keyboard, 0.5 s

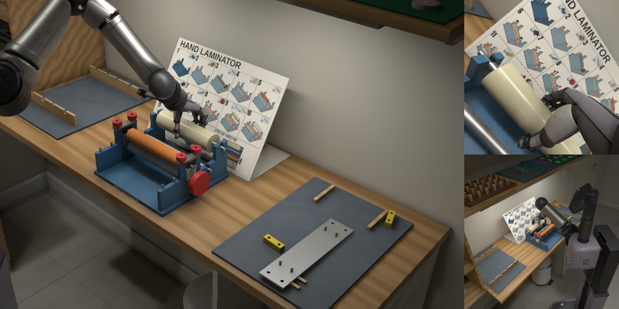R -105 813 1400, 1 100 -1, 66 0 75, 66, tips 13 0 105, 18 78 105, 3 79 105, -10 79 102. Base. Camera 1779, 1 54 84, 100 -2 0

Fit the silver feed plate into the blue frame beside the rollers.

> a4 r61 s5 q3
